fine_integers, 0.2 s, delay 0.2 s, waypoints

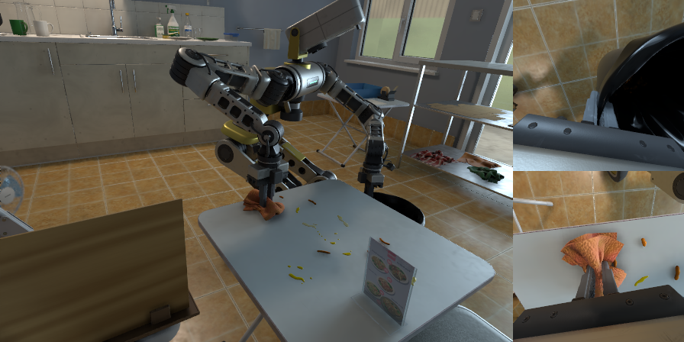R 174 -451 555, 0 -1 -100, 38 92 -1, 13. L 397 -28 429, 7 -10 -99, 57 -81 12, 6. Base. Camera 531 -1155 1012, -44 79 -41, 86 51 4
17377,-45131,55543,6088,30793,-181,1299,39657,-2777,42893,28823,9112,569,609,0,0,0

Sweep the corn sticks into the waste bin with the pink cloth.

20889,-37279,55543,11268,29802,323,809,39695,-2791,42927,28683,9198,619,44,1,0,8
